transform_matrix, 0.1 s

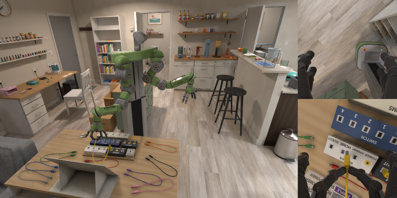R 203 -575 926, -17 -15 -98, 39 90 -20, 126, tips 18 -83 143, 18 82 143, -18 8 145, -18 -10 146. L 362 385 1024, 0 0 -100, 0 -100 0, 126, tips 18 74 147, 18 -74 147, -18 -74 147, -18 74 147. Base. Camera 1344 -870 1775, -73 54 -43, 61 79 -4
right matrix: -0.908 0.385 -0.165 0.203 0.409 0.901 -0.147 -0.575 0.092 -0.201 -0.975 0.926; gripper: 0.126; thumb: 0.018 -0.083 0.143; index: 0.018 0.082 0.143; middle: -0.018 0.008 0.145; ring: -0.018 -0.010 0.146
left matrix: 1.000 -0.001 -0.002 0.362 -0.001 -1.000 0.001 0.385 -0.002 -0.001 -1.000 1.024; gripper: 0.126; thumb: 0.018 0.074 0.147; index: 0.018 -0.074 0.147; middle: -0.018 -0.074 0.147; ring: -0.018 0.074 0.147
base: 0.000 0.000 0.000

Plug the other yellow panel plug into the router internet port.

right matrix: -0.846 0.532 0.030 0.207 0.515 0.831 -0.212 -0.571 -0.138 -0.164 -0.977 0.935; index: 0.018 0.083 0.143; middle: -0.018 -0.006 0.138; ring: -0.018 0.008 0.137
left matrix: 1.000 -0.001 -0.001 0.362 -0.001 -1.000 0.002 0.385 -0.001 -0.002 -1.000 1.024
